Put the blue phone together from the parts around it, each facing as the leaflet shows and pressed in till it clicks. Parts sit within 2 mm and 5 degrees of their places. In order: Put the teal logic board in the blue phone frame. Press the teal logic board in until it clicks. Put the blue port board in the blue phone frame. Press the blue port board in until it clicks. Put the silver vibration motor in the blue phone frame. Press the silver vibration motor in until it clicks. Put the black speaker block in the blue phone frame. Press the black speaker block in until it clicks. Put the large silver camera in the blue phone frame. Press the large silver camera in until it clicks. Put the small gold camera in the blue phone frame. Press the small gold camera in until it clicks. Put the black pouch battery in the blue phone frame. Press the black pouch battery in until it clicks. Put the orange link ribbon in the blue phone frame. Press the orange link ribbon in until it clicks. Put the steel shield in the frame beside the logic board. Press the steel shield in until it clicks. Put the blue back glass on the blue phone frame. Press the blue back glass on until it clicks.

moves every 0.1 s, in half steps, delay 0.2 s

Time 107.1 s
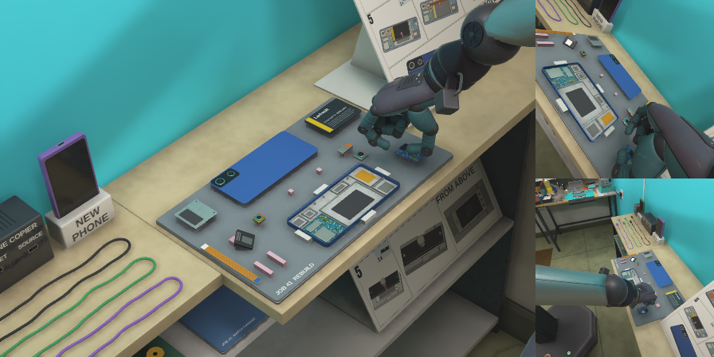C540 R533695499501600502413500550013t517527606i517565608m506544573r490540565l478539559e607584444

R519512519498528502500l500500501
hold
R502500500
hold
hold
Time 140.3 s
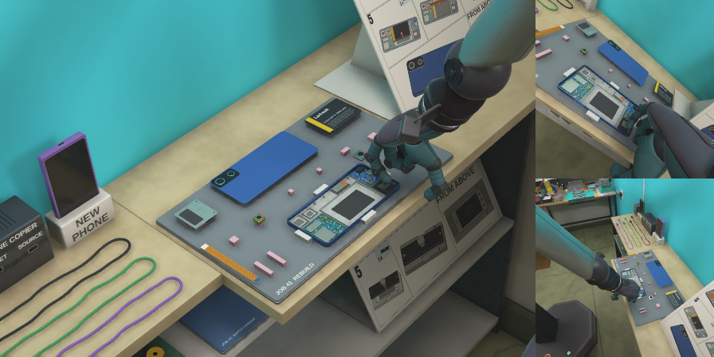C540 R532697480511599489428516568039t515509615i515583617m506543574r490540566l479539559e579564441

Ri500501500
Ri500495498
hold
hold
R495498510502502502500t500503496i501494492
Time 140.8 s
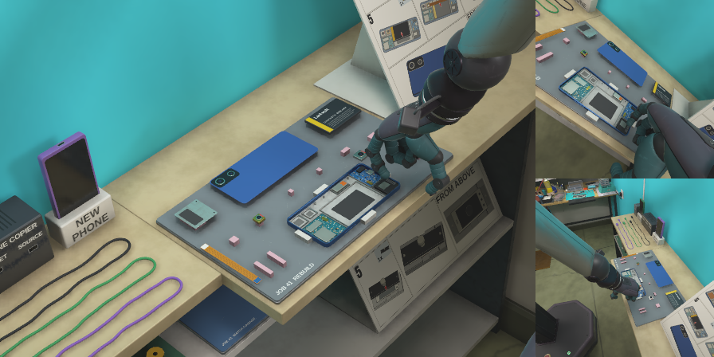C540 R532695480512599488428517567040t515509615i515586617m506543574r490540566l479539559e579562440

R489498523504504504500t502512491i502487491
R482498535506504506500t502512492i502488493
R478498545508506506500t501509496i501490498
R473498555510508507500t501509499
R471498562510510509500t501508500i501495500
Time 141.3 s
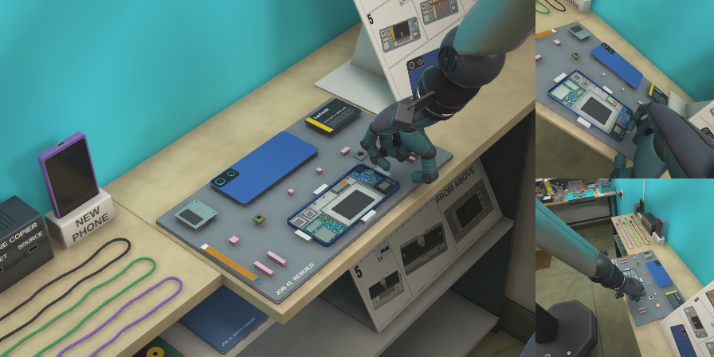C540 R529695486509599491429513570020t517522607i517571608m506543574r490540566l479539559e578564442

R469498562510510509500t500503500i500499500
R471500560510508509500t499496499i500496499m500500499r500500499l500500499
R475506553508508508500t500498500i500497500m500500501r500500501l500500501
R478512547508506508500t500502500m500500501r500500501l500500501
R486520533506504506500t501504500
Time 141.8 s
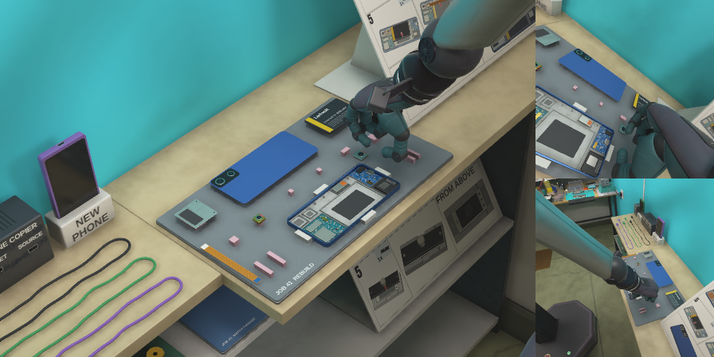C540 R522695501502600498434503575013t517526607i518565608m506543574r490540566l479539560e576570445

R491524518t500501499i500498499r500500499l500500499
R496518506502502502500t500501499i500497499m500500498r500500497l500500498
Ri500499500m500501500r500500499l500500499
Rt500502500i500499500m500500498r500500499l500500499
Rt500501501i500502501m500500501r500500501l500500501
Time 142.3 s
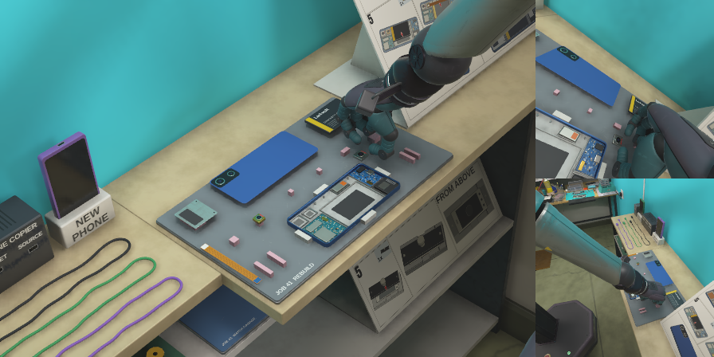C540 R520699505500600500436499577009t517530606i518563607m506543573r490540565l478539559e575576447

Rr500500501
R500500498500498500500i500501500
R498502498502492502500
R496504500504484504500
R496506500504480504500
R496504502504480504500
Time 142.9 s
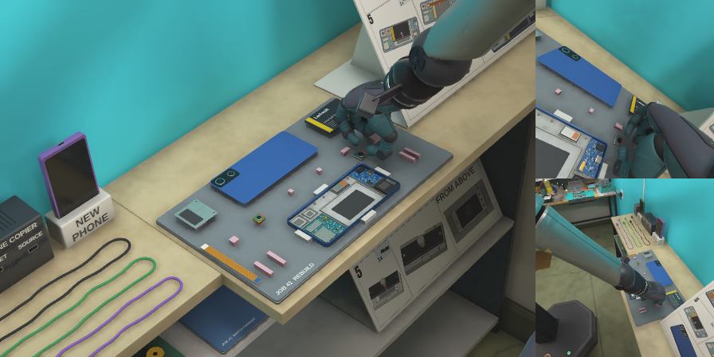C540 R519700505499600501432498574009t517530607i518564608m506543574r490540566l478539559e578578448

R498508502504486504500
R498510500
R500510500
hold
R500504496
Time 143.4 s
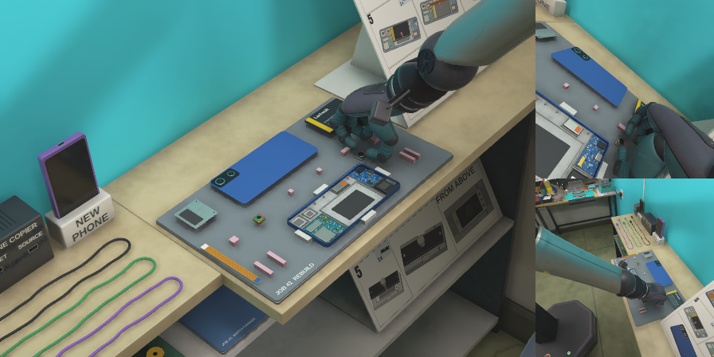C540 R519702506496600504426495567008t517530607i518563607m506543574r490540566l478539559e586585449

R500502496
Ri499501501
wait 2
Rt500505500i500496501
hold
Ri501495500
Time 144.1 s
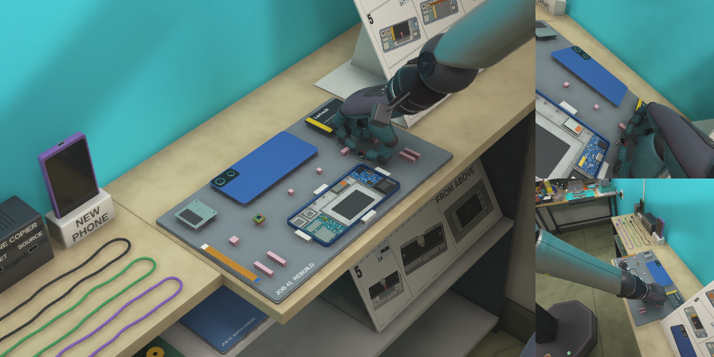C540 R519702506496600503426495567005t517533607i518562609m506543574r490540566l478539559e586585449

Rt500500499i500498499
Ri501497498m500500499r500500499l501500499
Rm500500497r500500497l501501498
Rt501501499i501496499l501500497
R500496496m500500497r500500497
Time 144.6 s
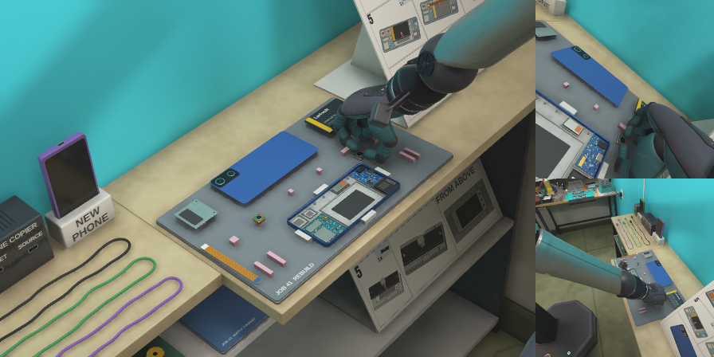C540 R519702506496600503426495567005t517533606i518561608m506543573r490540565l479539558e586585449

R500492496m500500497r500501498l500500498
R500490496t500502499
R500486498r500501499l500501499
R500486498
R500486500
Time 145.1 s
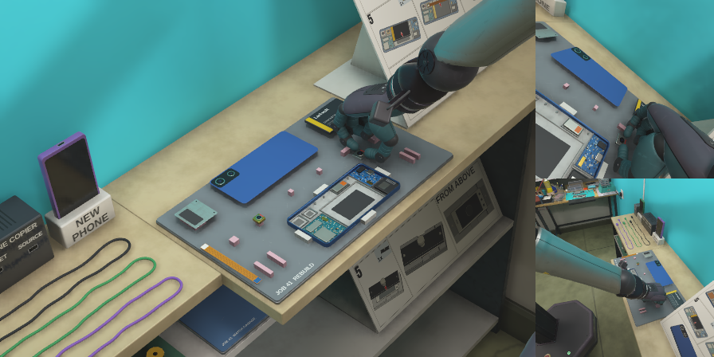C540 R519701505496600503426495567005t518533606i518560609m507543569r490541561l479540555e586584449

R500490500
hold
R500496498
hold
hold
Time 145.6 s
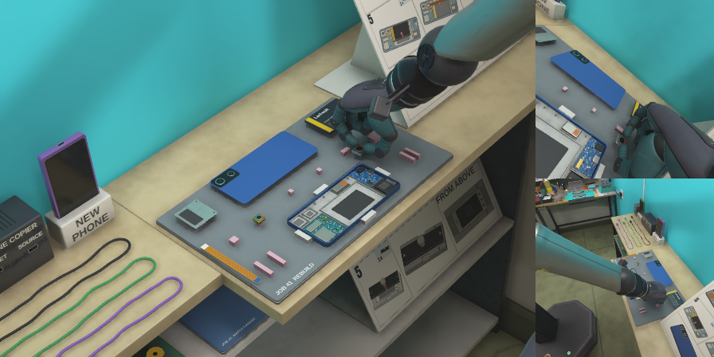C540 R518699506496600503426495567005t518533606i518560609m507543569r490541561l479540555e586583448

R495488488
R485478475
R467478450498500500500
R450488428
R439496409496502502500
R433498401
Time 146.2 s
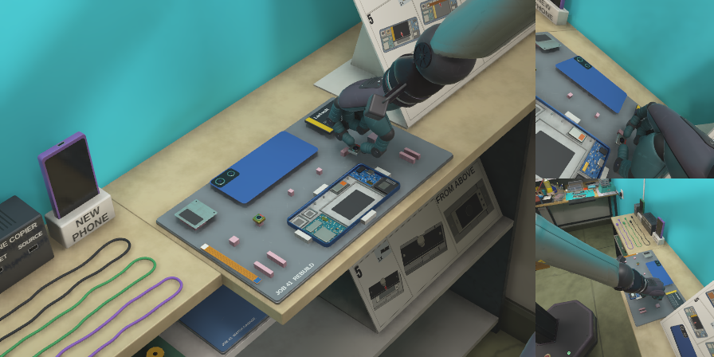C540 R515696500496600503426495567004t518533606i518560609m507543569r490541561l479540555e580576447

R435498401496504502500
R439498407
R448502421
R459506434498502500500
R472514455
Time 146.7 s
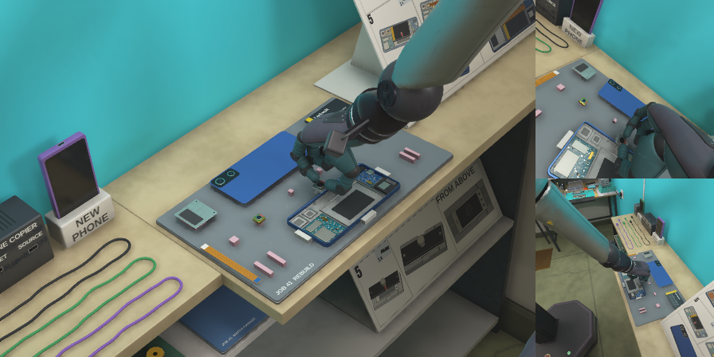C540 R501696479495600501427496568004t518533606i518560609m506543569r490541561l479540555e560568441

R483520473
R493518486
hold
hold
hold
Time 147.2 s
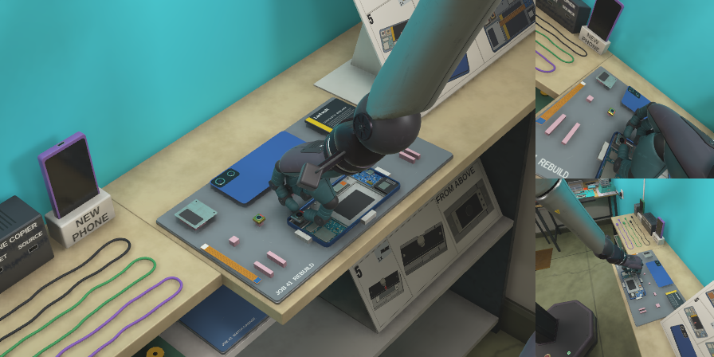C540 R495700471495600500428496569004t518533606i518560609m506543569r490541561l479540555e553569440

R502502500498500502500
R500504502498500504500
R502504502
hold
hold
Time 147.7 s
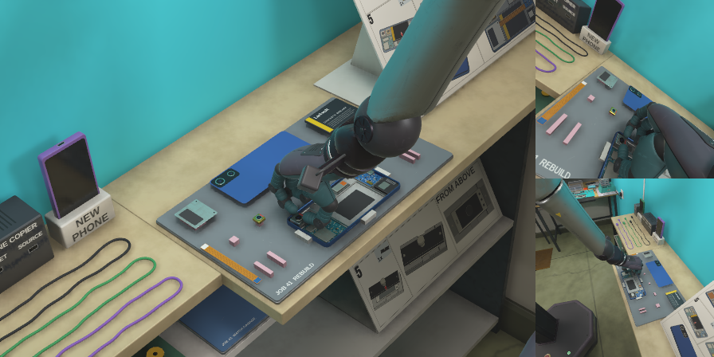C540 R495701471493600499428496569004t518533606i518560609m506543569r490541561l479540555e554570441

hold
Rt500501500
Ri500499500
Rt500499500i500501500
Rt500497500i500503500
Rt500498500
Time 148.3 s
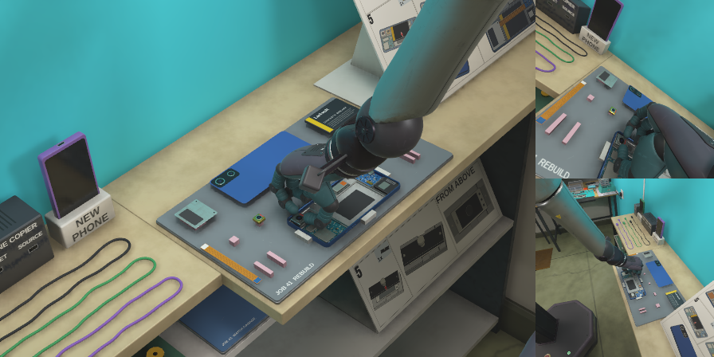C540 R495701471493600499428496569005t518532607i518560609m506543569r490541561l479540555e555570441

hold
hold
R500496498t500501500
R500494498
R500488498i499501500m500500501r500500501l500500501
R502484500m500500503r500500502l500500502
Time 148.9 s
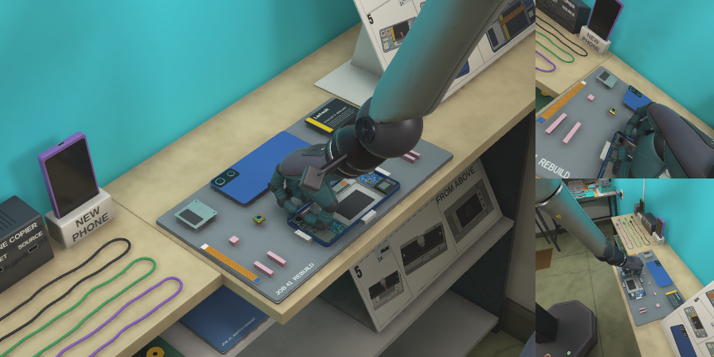C540 R495700471493600499428496569008t518531607i518563608m506543569r490541561l479540555e555570441

R504474498m500500504r500499503
R508470496498500496500m500500504r500499503l500500502
R517472487491498486500i500500499
R527480477487498477500r500500502
R533488472485500473500l500499501
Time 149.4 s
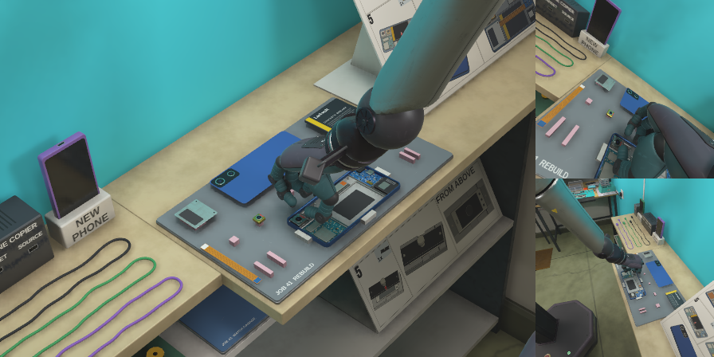C540 R496696471494600498428497569008t518531607i518564608m507543573r491540565l478540558e554565438

R531492474485500475500
R521496483
R512498493496500492500i500499500l501500501
hold
hold
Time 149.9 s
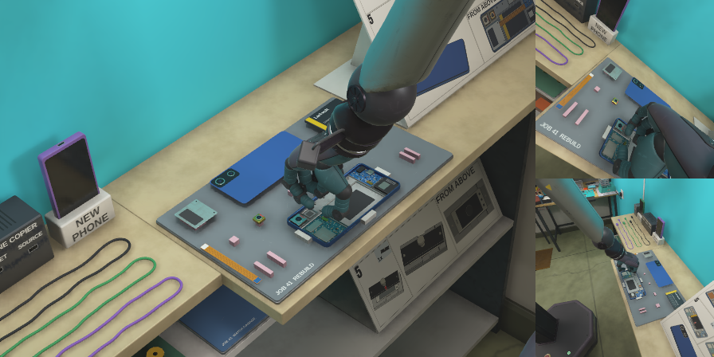C540 R502694466511599489428516568008t518531607i518564608m507543574r491540566l478539559e547558432

hold
R496504492t499489500i499512500
R491508486500500498500t497481507i498519507
R493510486t497484508i498516507
R496508492t497489506i499510506
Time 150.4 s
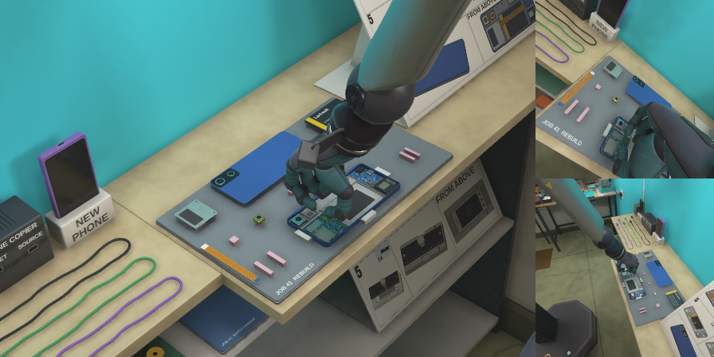C540 R502694465512599488429516568017t517525607i517570608m507543574r491540566l479539560e546559431

R502506498
R502506500t499497501
R502508500t501499500
R502510500
R502512498t501500500
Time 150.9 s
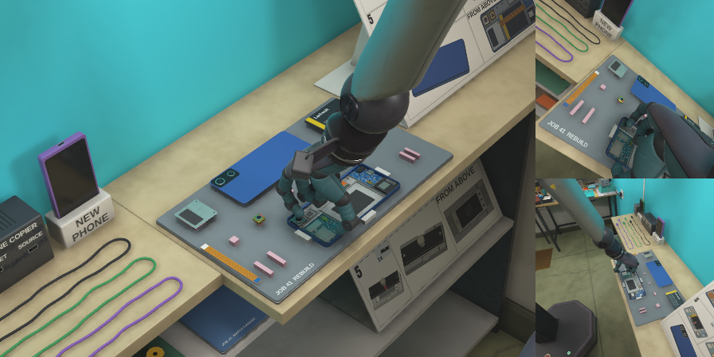C540 R501697464512599488429517568039t514510615i515584616m507543574r491540566l479539560e544560431

R502516498i499501501
R504520496i499502501
R506522496i499504502
R506520496
Ri499507503
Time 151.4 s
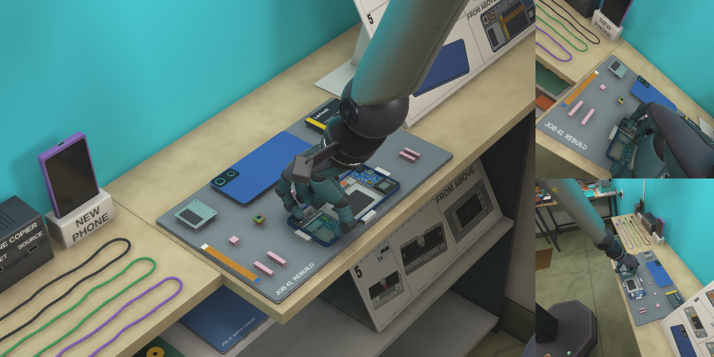C540 R501698465511599490428515568038t515510615i515580614m507543574r491540566l479539560e544562432

R508508494i499508503
R508498492i499510504
R508486494i499510504
R506478496i499509503
Ri500508501
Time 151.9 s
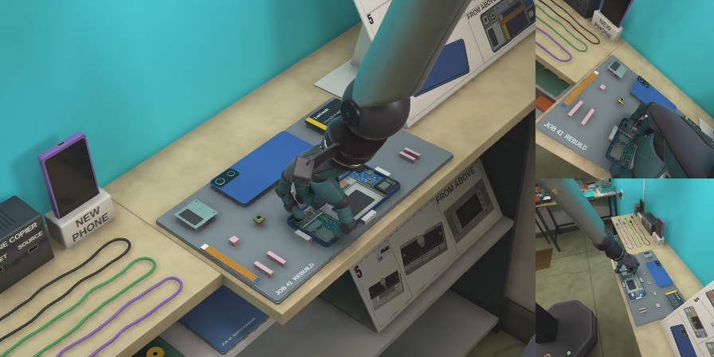C540 R501697464511599489428516568039t515510615i515583617m507543574r491540566l479539560e544561432

R502488498i501500499
Ri501495498
hold
Ri500497499
R500498500t500503496i500493492
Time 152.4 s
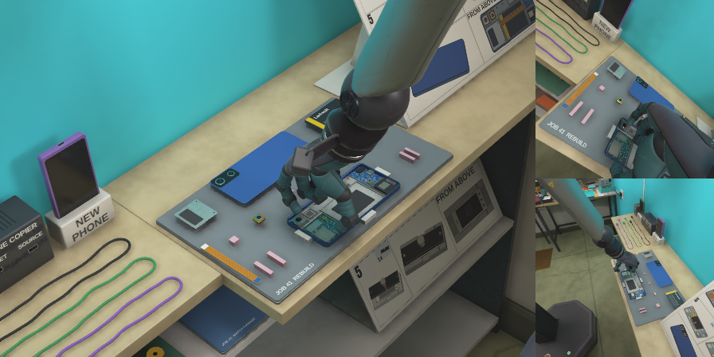C540 R501695464512599488429517568040t515510615i515587617m507543574r491540566l479539560e544558430

R494498502502500502500t501512491i501487491
R486498505502500504500i501488493
R478498505504500506500t501509495i501490498
R472498507506500506500t501509499i501489500
R468500510506502506500t501508500i500495500
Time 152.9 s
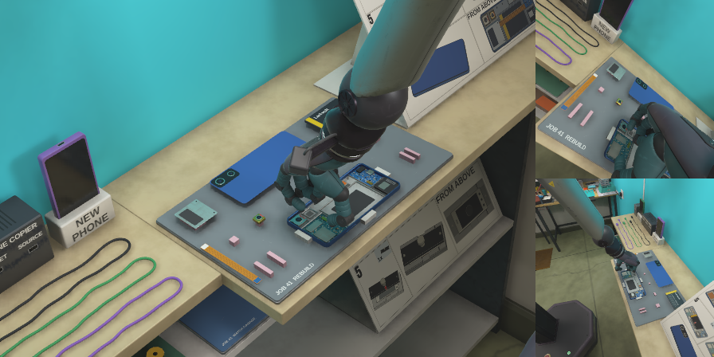C540 R500695465511599489428516568022t516521607i517572607m507543574r491540566l479539560e544559430

R465500512508502508500t501506500i501495500
R461498512508502508500t501500500i500499500
R459498512508502510500t500496499i501497499m500500498r499500498l500500498
R461498512508502508500t500501500i500499500m500500501r499500500l500499500
R465500512508502508500t500504500
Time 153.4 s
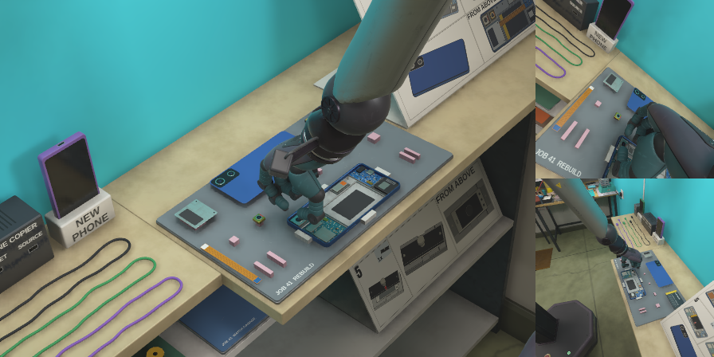C540 R490695467505600495429507570011t517528606i518563608m507543573r490540566l479539559e539561429

R468502510506502508500t500504500r500500501l500500501
R472506507506502506500t500500499i500498499m500501500
R480512507504500506500t500500499i500497499m500500497r500501498l500501498
R488516503i500499500m499500500r500501500l501500500
R498512502t500502500i500499500m500500499r500500498l500500499
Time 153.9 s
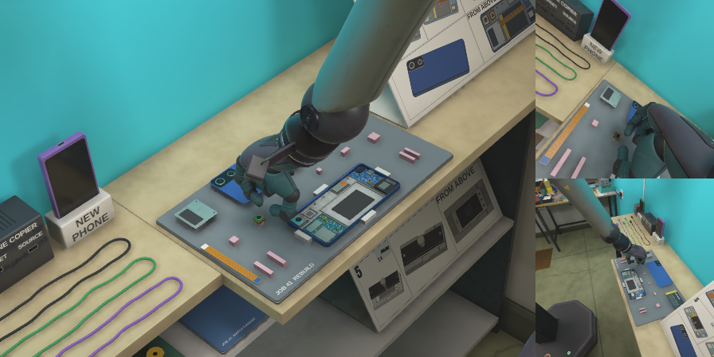C540 R483696470500600500429500571007t517530606i518561607m507543573r490540566l479539559e535565429

R500504500t500501501i500502501m500500501r500500501l500500501
hold
Rm500500501r500500501
hold
hold
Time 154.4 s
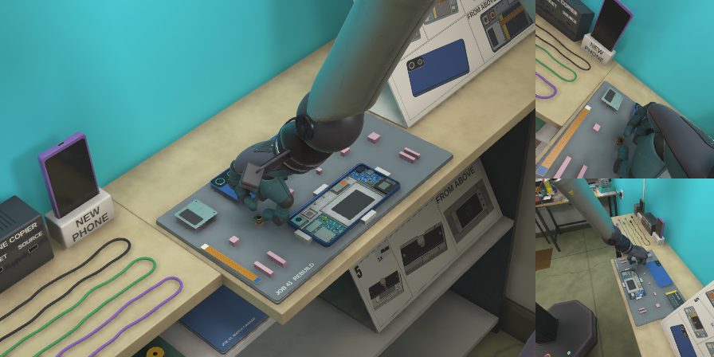C540 R482697470499600500429499571006t517532606i518562608m506543574r490540566l478539560e535566430

R498504500
R494508502
R494512502502498500500
R498512500
R502508500
R502506500500500500500
R502502500
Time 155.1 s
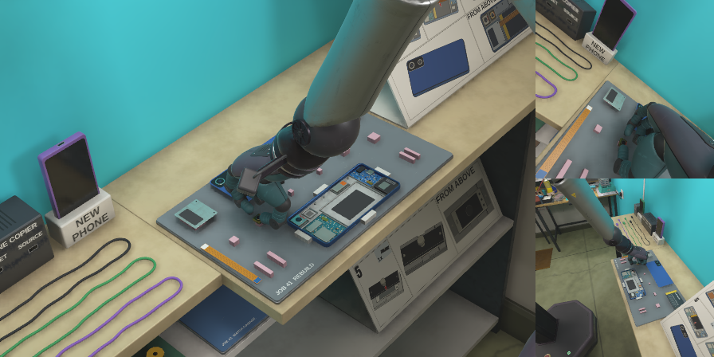C540 R481700471500600501429499570006t517532606i518562608m506543574r490540566l478539560e533569430

hold
hold
Rt500505500i500495500
hold
Ri500495500
Rt500498499i500499499
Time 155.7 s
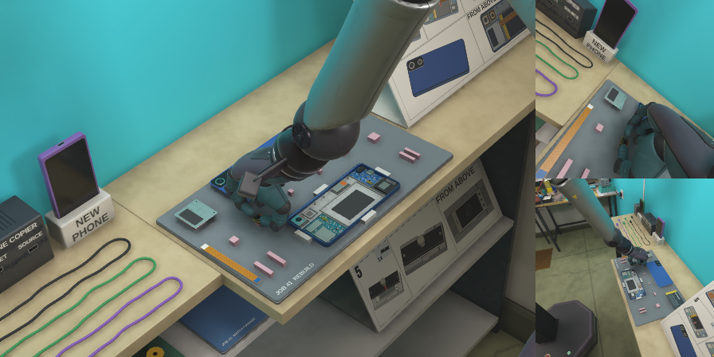C540 R481700471500600501429499570003t517534607i518560608m506543574r490540566l478539560e533569431

Rt501500498i501497498m500500499r500500498l501500499
Rm500500497r500500497l500500497
Rm500500497r500500497
R502496500m500500497r500500497l500500498
R502492500m500500497r500501498l501501498
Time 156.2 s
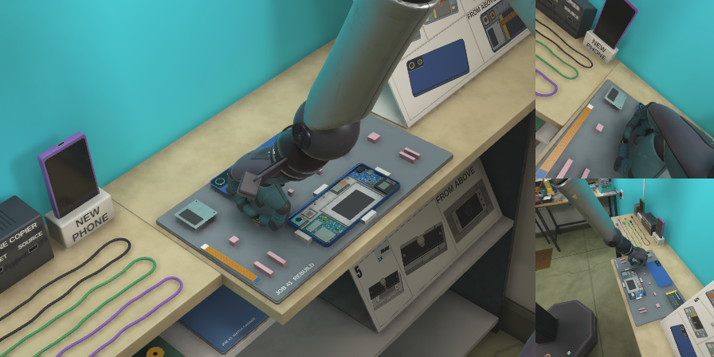C540 R481700471500600501429499570002t518534606i519558608m506543571r490540563l478539557e533569431

R502488500
R502484498r500501499
hold
hold
hold
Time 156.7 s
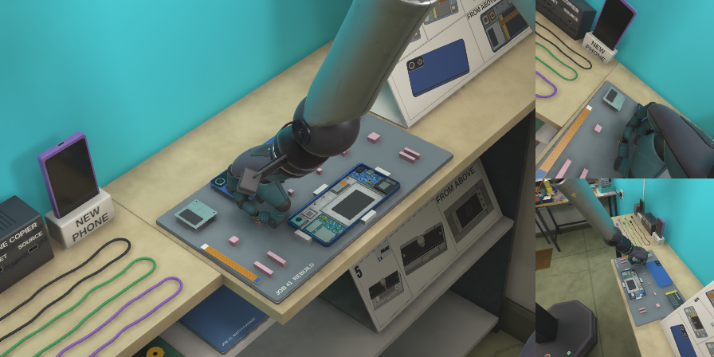C540 R481698471500600501429499570002t518534606i519558608m507543568r490541561l479540555e534567430

R502498500
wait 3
R518498503
R536498506498500502500
R557498509
R567500511496500504500
R567500513496500504500
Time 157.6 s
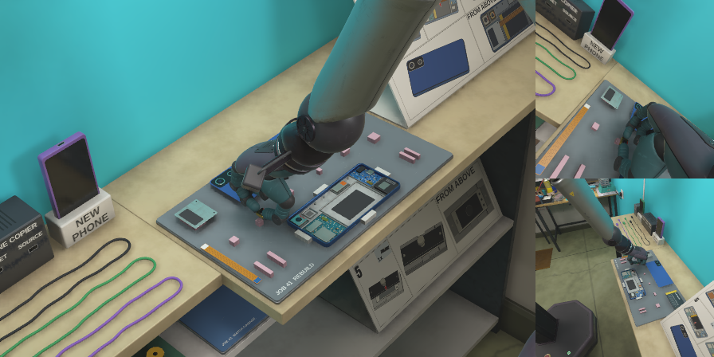C540 R486698472499600500429499570002t518534606i519558608m507543568r490541561l479541555e539567433

R561502511496500504500
R544506508
R528512503498500502500
R514510501
hold
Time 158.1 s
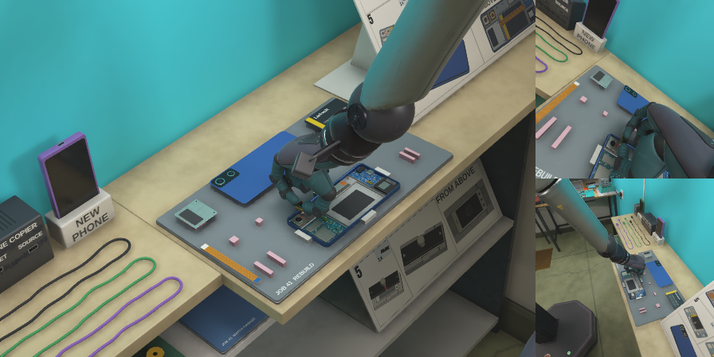C540 R497699474497600498429499570002t518534606i519558608m507543568r490541561l479541555e553568439

hold
hold
R502502498
R502504498
R502506498
R502504498
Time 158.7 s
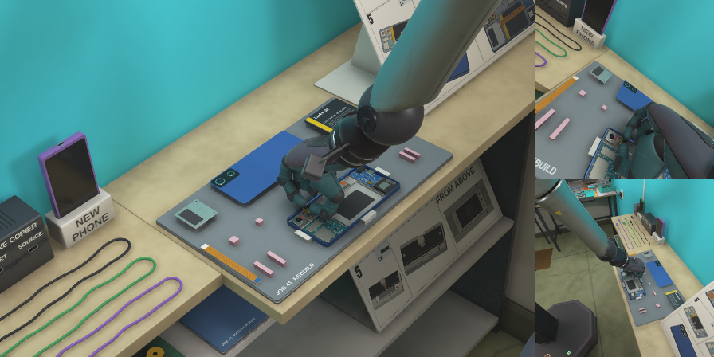C540 R498700474496600498429499570002t518534606i519558608m507543568r490541561l479541555e554569440

hold
R502502498
Rt499502499
hold
hold
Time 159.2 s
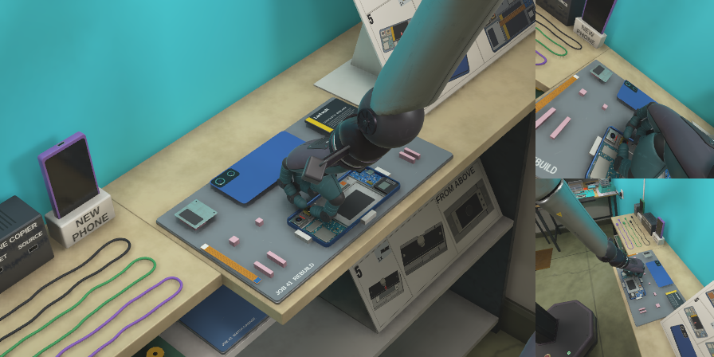C540 R498701474496600498429499570002t518534606i519558607m507543568r490541561l479541555e554569440

Rt500501500i500499500
Rt501500500i500499500
R502500498t501498500i500502500
R502496498
R502492498t500499500
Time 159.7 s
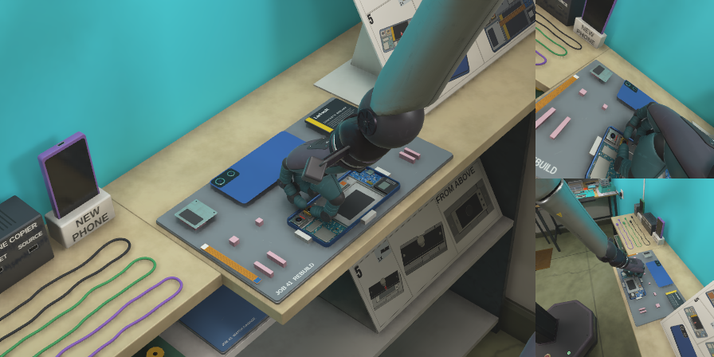C540 R498701474496600498429499570003t518533606i519558607m507543568r490541561l479541555e554570441

R502486500
R502480498500500498500i499501500m500500503r500500502l500500502
R504470498t499501500i499501501m500500504r500499503l500499503
R512468493496500492500m500500504r500499503
R525472485491500486500r500500502l500499502
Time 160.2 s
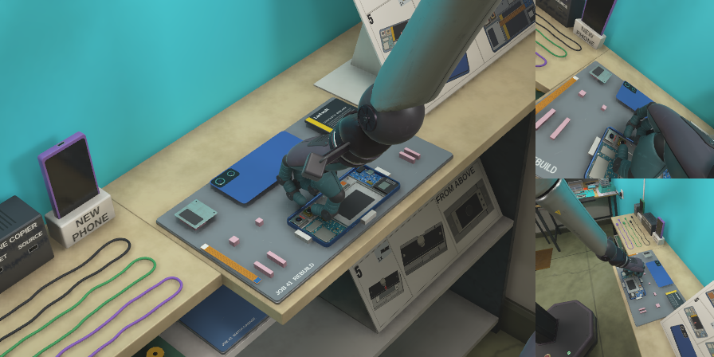C540 R498699474497600497429500570005t518532606i518560607m507543570r490541562l479540556e554566439

R535482476487500481500m500500502r500500502
R539490474485500479500l500500501
R531496482489500483500
R517498489493500488500
R508498496
